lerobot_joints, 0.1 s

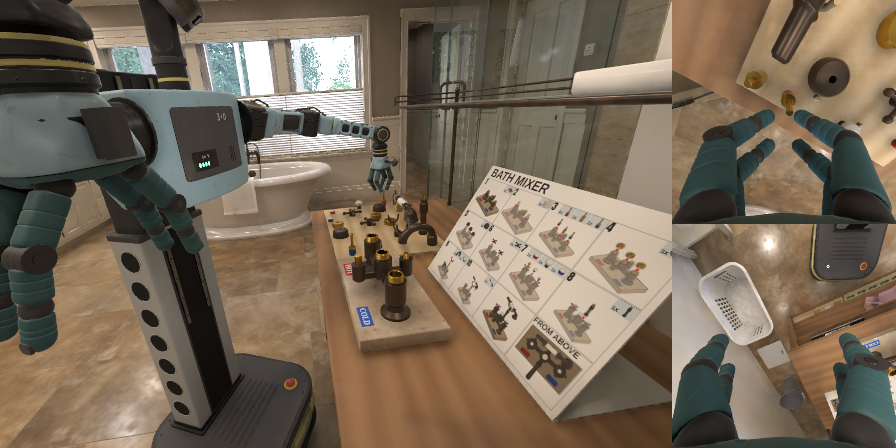R joints -37 85 63 116 -82 115 113, 344 -428 305, 0 0 -100, 0 100 0, 112, tips 19 -66 131, 19 66 131, -19 66 131, -19 -66 131. L joints 70 81 -85 51 97 -76 24, 382 677 88, 0 0 -100, -57 -82 0, 19, tips 19 18 131, 19 -17 131, -19 -18 131, -19 17 131. Torso joints 650. Base. Camera 586 -578 416, -30 89 -36, 95 29 -7
{"right_j1.pos": -36.5, "right_j2.pos": 85.0, "right_j3.pos": 62.8, "right_j4.pos": 115.6, "right_j5.pos": -81.9, "right_j6.pos": 115.3, "right_j7.pos": 113.4, "right_grip.pos": 100, "right_thumb_x.pos": 18.6, "right_thumb_y.pos": -65.8, "right_thumb_z.pos": 131.2, "right_index_x.pos": 18.6, "right_index_y.pos": 65.7, "right_index_z.pos": 131.2, "right_middle_x.pos": -18.6, "right_middle_y.pos": 65.7, "right_middle_z.pos": 131.2, "right_ring_x.pos": -18.6, "right_ring_y.pos": -65.7, "right_ring_z.pos": 131.2, "left_j1.pos": 69.8, "left_j2.pos": 80.6, "left_j3.pos": -84.7, "left_j4.pos": 51.0, "left_j5.pos": 97.0, "left_j6.pos": -76.4, "left_j7.pos": 24.3, "left_grip.pos": 17, "left_thumb_x.pos": 18.6, "left_thumb_y.pos": 17.8, "left_thumb_z.pos": 131.2, "left_index_x.pos": 18.6, "left_index_y.pos": -17.3, "left_index_z.pos": 130.8, "left_middle_x.pos": -18.6, "left_middle_y.pos": -17.8, "left_middle_z.pos": 130.8, "left_ring_x.pos": -18.6, "left_ring_y.pos": 17.1, "left_ring_z.pos": 130.6, "t1.pos": 650.5, "forward.pos": 0.0, "left.pos": 0.0, "turn_left.pos": 0.0}

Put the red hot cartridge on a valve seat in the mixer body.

{"right_j1.pos": -36.5, "right_j2.pos": 84.9, "right_j3.pos": 62.8, "right_j4.pos": 115.6, "right_j5.pos": -81.9, "right_j6.pos": 115.3, "right_j7.pos": 113.4, "right_grip.pos": 100, "right_thumb_x.pos": 18.6, "right_thumb_y.pos": -65.8, "right_thumb_z.pos": 131.2, "right_index_x.pos": 18.6, "right_index_y.pos": 65.7, "right_index_z.pos": 131.2, "right_middle_x.pos": -18.6, "right_middle_y.pos": 65.7, "right_middle_z.pos": 131.2, "right_ring_x.pos": -18.6, "right_ring_y.pos": -65.7, "right_ring_z.pos": 131.2, "left_j1.pos": 69.8, "left_j2.pos": 81.0, "left_j3.pos": -84.7, "left_j4.pos": 51.9, "left_j5.pos": 96.9, "left_j6.pos": -76.4, "left_j7.pos": 24.9, "left_grip.pos": 17, "left_thumb_x.pos": 18.6, "left_thumb_y.pos": 17.6, "left_thumb_z.pos": 130.3, "left_index_x.pos": 18.6, "left_index_y.pos": -17.7, "left_index_z.pos": 130.9, "left_middle_x.pos": -18.6, "left_middle_y.pos": -18.0, "left_middle_z.pos": 130.5, "left_ring_x.pos": -18.6, "left_ring_y.pos": 17.4, "left_ring_z.pos": 130.7, "t1.pos": 650.5, "forward.pos": -0.1, "left.pos": -0.1, "turn_left.pos": 0.0}
